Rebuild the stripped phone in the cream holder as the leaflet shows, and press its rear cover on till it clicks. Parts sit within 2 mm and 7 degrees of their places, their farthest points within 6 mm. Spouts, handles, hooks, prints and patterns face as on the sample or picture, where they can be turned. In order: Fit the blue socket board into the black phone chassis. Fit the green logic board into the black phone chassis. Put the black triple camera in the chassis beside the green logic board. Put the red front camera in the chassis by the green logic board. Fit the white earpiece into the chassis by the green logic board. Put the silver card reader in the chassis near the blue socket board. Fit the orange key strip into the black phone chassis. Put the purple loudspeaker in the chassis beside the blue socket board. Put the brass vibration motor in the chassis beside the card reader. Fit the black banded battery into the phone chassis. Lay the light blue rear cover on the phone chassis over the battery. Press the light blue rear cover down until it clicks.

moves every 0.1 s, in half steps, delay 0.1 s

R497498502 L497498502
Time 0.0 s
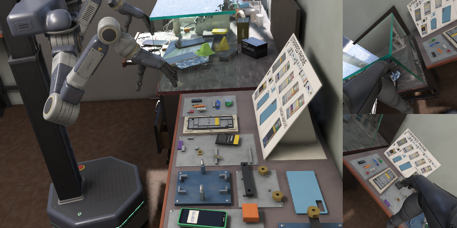C531 R472632519500600500598500520096t515488623i521606624m504606625r487607622l472604602e396637502 L451624623500600500402500480096t515512623i521394624m504394625r487393622l472396602e377629602

B495500500
L498500501 B482498500
B467497500
B458496500
B459497500
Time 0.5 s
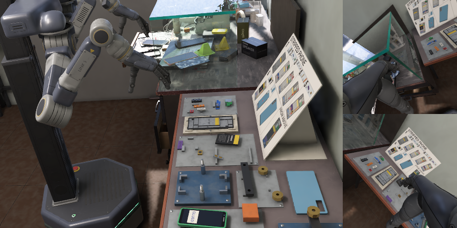C531 R463632517499600500598501520096t515488623i521606624m504606625r487607622l472604602e388637500 L442624621499600500402499480096t515512623i521394624m504394625r487393622l472396602e369629599

B471497500
B488498500
B503496498
B511489494
B515480490
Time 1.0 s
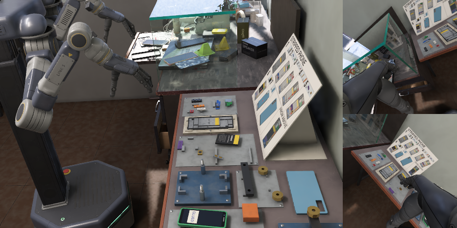C531 R453632513500600500598500519096t515488623i521606624m504606625r487607622l472604602e377637495 L432624617500600500402500481096t515512623i521394624m504394625r487393622l472396602e358629595

B519472486
R495500492 B523465482
B526458479
B530453477
B533449475
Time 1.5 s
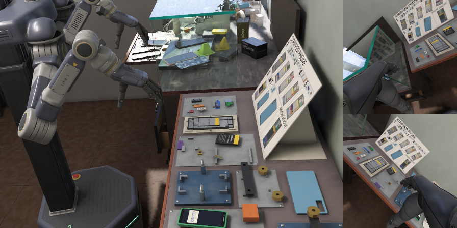C531 R462632489500600500599500513096t515488623i521606624m504606625r487607622l472604602e384637479 L448624594500600500401500487096t515512623i521394624m504394625r487393622l472396602e371629580

B535447474
B536445473
B536445472
B535446472
B534448474
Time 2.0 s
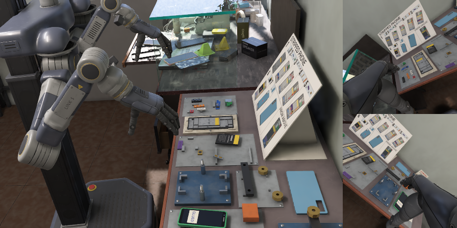C531 R473632450500600500600500502096t515488623i521606624m504606625r487607622l472604602e394637449 L471624556500600500400500498096t515512623i521394624m504394625r487393622l472396602e392629551

B532451476
B528456478
B525462481
B521469484
B516476488
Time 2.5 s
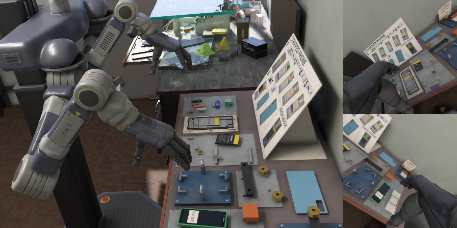C531 R479632418500600500600500494096t515488623i521606624m504606625r487607622l472604602e400637422 L485624523500600500400500506096t515512623i521394624m504394625r487393622l472396602e407629524

B511484492
B506492496
hold
hold
hold
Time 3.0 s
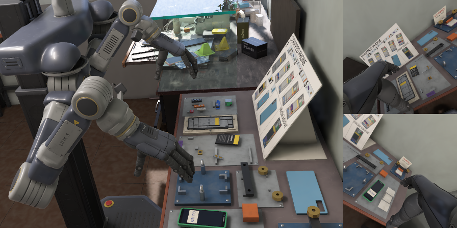C531 R480632410500600500600500492096t515488623i521606624m504606625r487607622l472604602e402637414 L489624516500600500400500509096t515512623i521394624m504394625r487393622l472396602e412629515

hold
hold
hold
hold
hold
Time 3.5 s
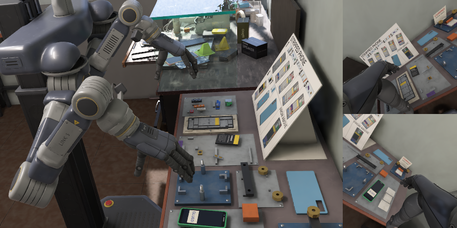C531 R480632410500600500600500492096t515488623i521606624m504606625r487607622l472604602e402637414 L489624515500600500400500509096t515512623i521394624m504394625r487393622l472396602e412629516

hold
Ri499500500m500491500r500498500
Ri497500500m500470494r500475500l501490505
Ri495500500m501448474r501445484l504460505
Ri495500500m502451454r502442458l507438483
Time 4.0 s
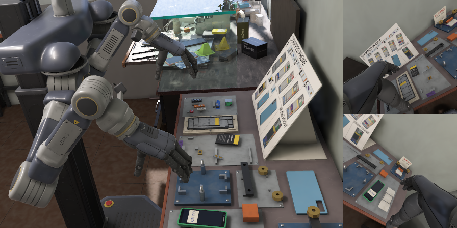C531 R480632410500600500600500492091t515488623i519606624m504583622r487588622l473597606e402637414 L489624516500600500400500509096t515512623i521394624m504394625r487393622l472396602e412629516

Rm502473459r502465448l506450456
Rm501492477r501489468l503479457
Rl500499478
Rr501500498l500501494
Rr501500498
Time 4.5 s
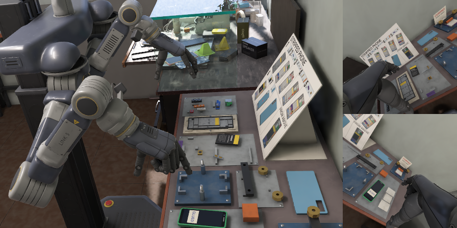C531 R480632410500600500600500492072t515488623i515605624m506544575r490540570l479539563e402637414 L489624516500600500400500509096t515512623i521394624m504394625r487393622l472396602e412629516

Rr500500498l501500498
Rr500500497l500501497
Rr500500498l500500498 Li499500500m500513500r500505501
Rl500500499 Li497500500m500539491r500528499l501515506
Rr500501499 Li495500500m501555468r501560477l505546502
Li495500500m502544454r502557452l507562477
Lm502520462r505530449l506544454
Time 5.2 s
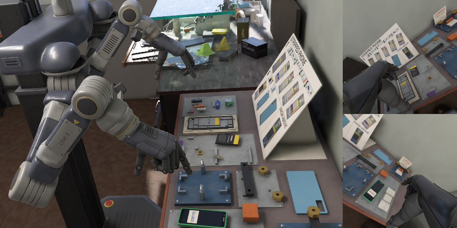C531 R480632410500600500600500492072t515488623i515605624m506544575r490540567l479539560e402637414 L489624516500600500400500509082t515512623i518395624m504436613r485430618l473418609e412629516

Lm501505481l504515459
Lr500500490l501501482
Ll501500497
Lr500500499l501500498
Ll500499497
Rt500502500i500496501 Lt500498501i500504502
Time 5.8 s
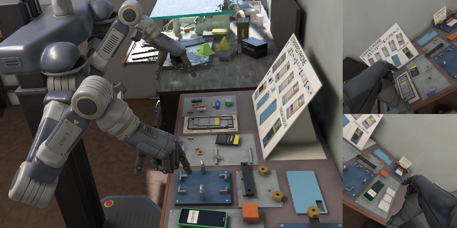C531 R480632410500600500600500492072t515488623i515605624m506544575r490540566l479539560e402637414 L489624516500600500400500509072t515512623i515395624m506456575r490460567l479462562e412629516

R499488503t500510501i500484501 L503508512i500506502
R501472504t500513501i500483497 L509522528t500492502i500512503m500500498r500500498l500500499
R508478523501494502500t500513498i500487492 L516540547t500498501i501500500m500500499r500500499
R520496549499488503500t500512492i501488483 L524554566501502502500t500499501i500495499r500500501
R530518567499478506500t500514484i501489487 L528562575499504503500m500500501r500500501l501500501
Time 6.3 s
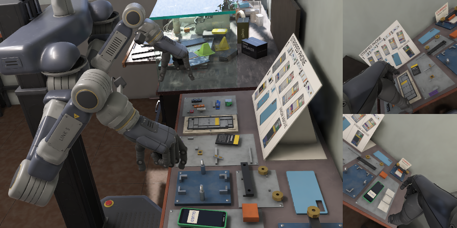C531 R481629412499600501600501493048t515501624i515586621m506544575r490540566l479539560e404634413 L491629521500600500400500509061t515507624i515407627m506456573r490460565l478461559e413632517

R533534572501466509500t500510485i501490492e532510501 L530566578499504503500e525528510
R531542573504460509500t501511491i501490499e533514502 L528568580501502504500e528526510
R531544573503460508500t501511497i501490500e526502500 L527568578502502503500e537530512
R531544573503460508500t502511499i501495500e527494497 L529566577501504502500e542530513
R533542572505462508500t500504500i500499499e539502501 L528566580499504503500e546528515
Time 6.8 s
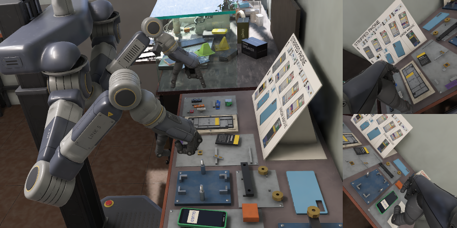C531 R490638431492600500597508524020t516521607i517568608m506544575r490540566l479539560e413635412 L499648542496600501401496512065t515508624i515399625m506456574r490460566l479461560e422641519

R534542573507462510500t500502498i501493497m500500498r500500498l500500498e552510506 L528568580499502503500e549528520
R532544575507460510500t500497500i500498500m500500499r499500500l500500499e557514510 L530568578501502502500e550528522
R533544572507460507500t501502500r500500501e556514513 L529566577502504503500
R533544572507462507500t501503500m500500501r500500501l500500501e559512516 L527564573
R531542573508462509500t500503499i501497499e561512520 L523558564499502503500
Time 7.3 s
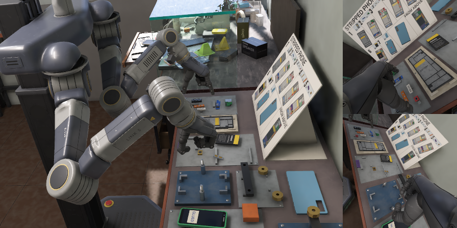C531 R499651451482598501579514559013t517525606i518564607m506543573r490540566l479539559e427637414 L508667563493600501401492515066t515508624i515399625m506456574r490460566l479461560e436648525

R531542573510462508500t500509496i502490495m500500498r500500498l500500498e563510523 L518550553
R533544572510462508500t500501500i500501500m500500501r500499500l501500500 L513540537
R533544572510462508500i499504502m500500501r500500501 L506530524
R533544572513462508500t500497502r500500501l500500501 L502518513
R530546571513462508500
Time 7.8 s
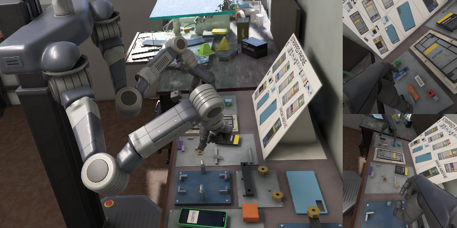C531 R508663471473596501551513585007t518531605i518563607m506543574r490540566l479539559e445640421 L513680576491600501402491516066t515508624i515399625m506456574r490460566l479461560e444653531

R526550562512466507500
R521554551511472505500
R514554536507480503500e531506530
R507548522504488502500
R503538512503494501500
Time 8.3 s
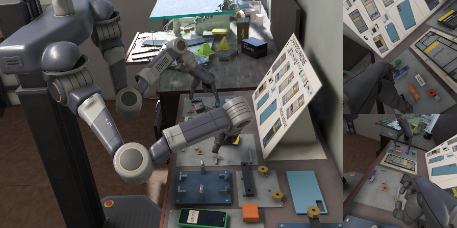C531 R515678486466594502522506597009t518530606i518564608m506543574r490540566l478539559e460642432 L513681577491600501402491516066t515508624i515399625m506456574r490460566l479461560e444654531

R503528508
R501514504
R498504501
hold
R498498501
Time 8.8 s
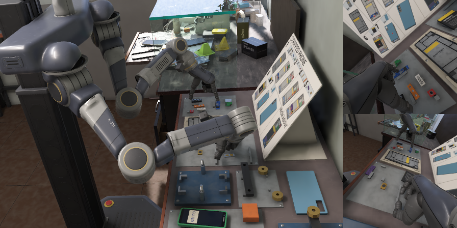C531 R516685488465594502520505598009t518530606i518564608m506543574r490540566l478539559e460644435 L513681576491600501402491516066t515508624i515399625m506456574r490460566l479461560e444654531

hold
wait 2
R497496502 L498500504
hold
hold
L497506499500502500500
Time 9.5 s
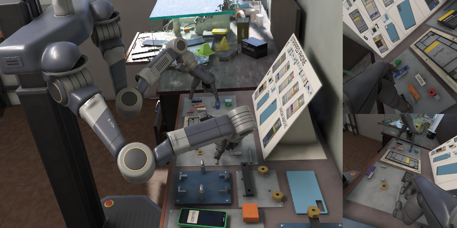C531 R516684488465594502520505598009t518530606i518564608m506543574r490540566l478539559e460644435 L513681577491600501402491516066t515508624i515399625m506456574r490460566l479461560e444654531

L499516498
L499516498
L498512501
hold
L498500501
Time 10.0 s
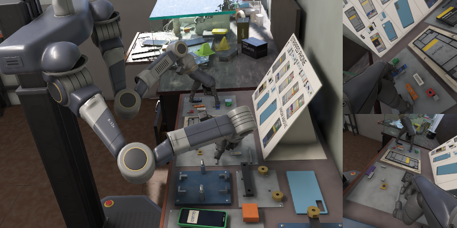C531 R516684488465594502520505598009t518530606i518564608m506543574r490540566l478539559e460644435 L513684576491600501402491517066t515508624i515399625m506456574r490460566l479461560e442655532

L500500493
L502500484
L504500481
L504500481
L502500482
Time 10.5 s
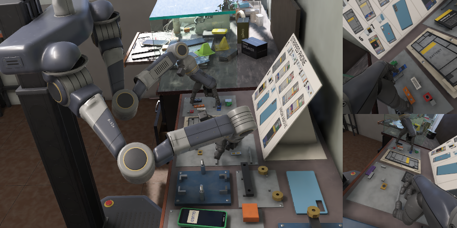C531 R516684488465594502520505598009t518530606i518564608m506543574r490540566l478539559e460644435 L514684573491600501402491517066t515508624i515399625m506456574r490460566l479461560e440655531

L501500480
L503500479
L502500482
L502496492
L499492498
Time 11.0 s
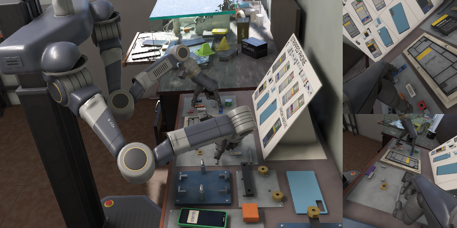C531 R516684488465594502520505598009t518530606i518564608m506543574r490540566l478539559e460644435 L515684567491600501402491517066t515508624i515399625m506456574r490460566l479461560e437654530

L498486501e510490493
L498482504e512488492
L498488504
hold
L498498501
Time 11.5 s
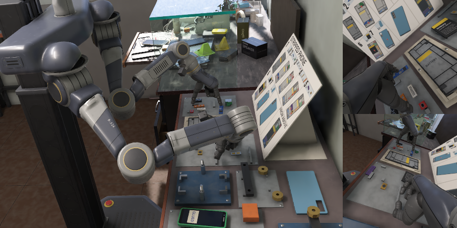C531 R516684488465594502520505598009t518530606i518564608m506543574r490540566l478539559e460644435 L515681567491600501402491517066t515508624i515399625m506456574r490460566l479461560e438652528

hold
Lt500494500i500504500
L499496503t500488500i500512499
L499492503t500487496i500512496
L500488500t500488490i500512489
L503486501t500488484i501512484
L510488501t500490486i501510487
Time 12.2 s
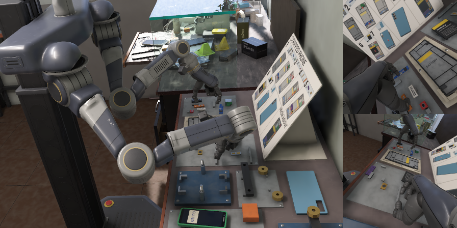C531 R516684488465594502520505598009t518530606i518564608m506543574r490540566l478539559e460644435 L515679567491600501402491517042t516492620i515415620m506456574r490460566l479461560e439652528

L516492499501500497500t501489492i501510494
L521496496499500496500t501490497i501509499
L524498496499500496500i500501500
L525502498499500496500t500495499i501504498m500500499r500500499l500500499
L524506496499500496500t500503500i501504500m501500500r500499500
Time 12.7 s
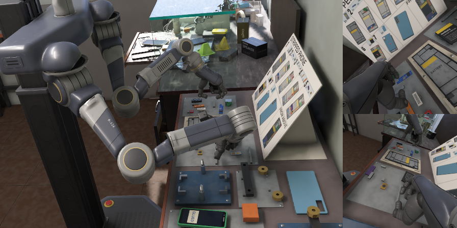C531 R516684488465594502520505598009t518530606i518564608m506543574r490540566l478539559e460644435 L520677566493600501402493517018t517476606i517430608m506456574r490460566l479461560e443650528

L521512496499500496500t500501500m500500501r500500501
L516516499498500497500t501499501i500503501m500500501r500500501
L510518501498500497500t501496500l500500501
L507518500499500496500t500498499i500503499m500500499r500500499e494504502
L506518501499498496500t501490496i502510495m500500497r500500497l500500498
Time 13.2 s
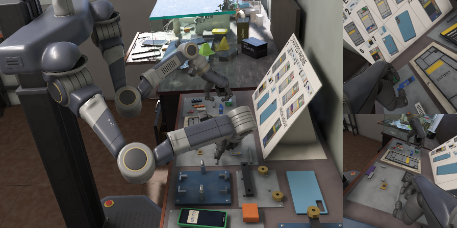C531 R516684488465594502520505598009t518530606i518564608m506543574r490540566l478539559e460644435 L526681565497600500402497517014t517474607i518434608m506456575r490460567l479461559e444652530

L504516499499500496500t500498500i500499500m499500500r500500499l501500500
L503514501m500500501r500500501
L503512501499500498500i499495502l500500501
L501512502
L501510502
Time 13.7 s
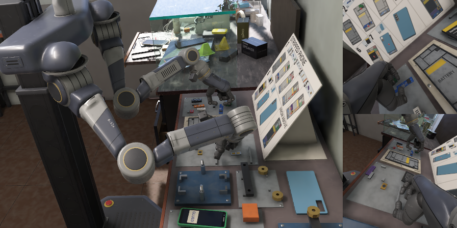C531 R516684488465594502520505598009t518530606i518564608m506543574r490540566l478539559e460644435 L528686565499600500401499517010t517471606i518435608m506457574r490460566l479461560e442653530

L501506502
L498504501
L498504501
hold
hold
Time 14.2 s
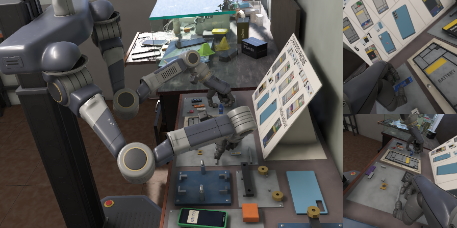C531 R516684488465594502520505598009t518530606i518564608m506543574r490540566l478539559e460644435 L528688565499600500401499517011t517471606i518435608m506457574r490460566l479461560e441654531

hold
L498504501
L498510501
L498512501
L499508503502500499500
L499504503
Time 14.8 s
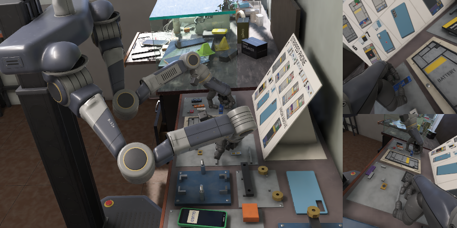C531 R516684488465594502520505598009t518530606i518564608m506543574r490540566l478539559e460644435 L528690565499600500401499517011t517471606i518435608m506457574r490460566l479461560e441655531

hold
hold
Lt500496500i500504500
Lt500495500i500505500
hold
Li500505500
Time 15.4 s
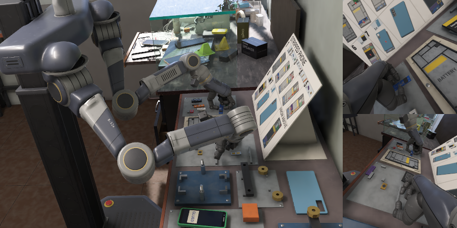C531 R516684488465594502520505598009t518530606i518564608m506543574r490540566l478539559e460644435 L528690565500600501401500517006t517468606i518438608m506457574r490460566l479461560e440655532

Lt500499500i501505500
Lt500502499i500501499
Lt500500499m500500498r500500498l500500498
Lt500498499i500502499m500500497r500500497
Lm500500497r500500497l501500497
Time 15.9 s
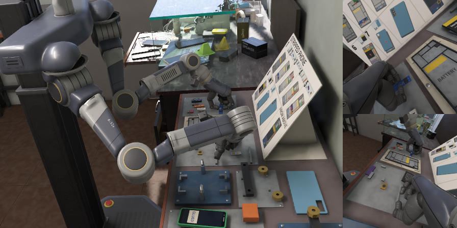C531 R516684488465594502520505598009t518530606i518564608m506543574r490540566l478539559e460644435 L528690565500600501401500517005t517468606i518441607m506457574r490460566l478461559e440655532

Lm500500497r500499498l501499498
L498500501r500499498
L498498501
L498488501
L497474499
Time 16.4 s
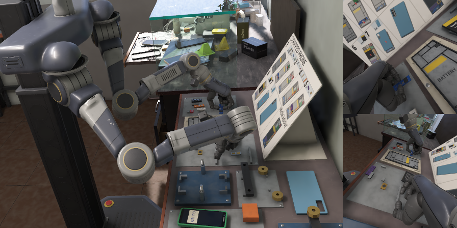C531 R516684488465594502520505598009t518530606i518564608m506543574r490540566l478539559e460644435 L528690565500600501401500517004t517467606i518441608m507456570r490459562l479460556e440655532

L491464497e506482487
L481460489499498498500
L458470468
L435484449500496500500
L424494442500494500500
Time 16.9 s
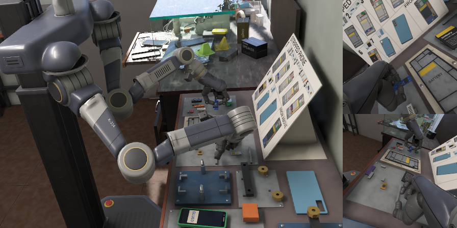C531 R516684488465594502520505598009t518530606i518564608m506543574r490540566l478539559e460644435 L522682559501600500401500515004t517467606i518441608m507456569r490459562l479460556e436652528

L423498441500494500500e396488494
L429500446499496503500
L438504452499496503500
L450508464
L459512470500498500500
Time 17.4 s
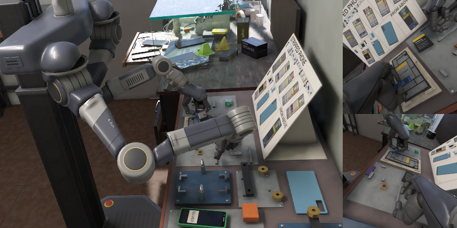C531 R516684488465594502520505598009t518530606i518564608m506543574r490540566l478539559e460644435 L503682544500600500401500511004t517467606i518441608m507456569r490459562l479460556e408650528

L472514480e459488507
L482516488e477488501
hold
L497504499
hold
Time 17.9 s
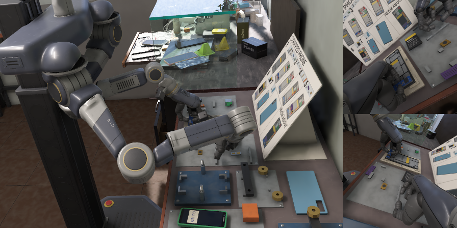C531 R516684488465594502520505598009t518530606i518564608m506543574r490540566l478539559e460644435 L497685540500600501400500510004t517467606i518441608m507456569r490459562l479460556e397648530

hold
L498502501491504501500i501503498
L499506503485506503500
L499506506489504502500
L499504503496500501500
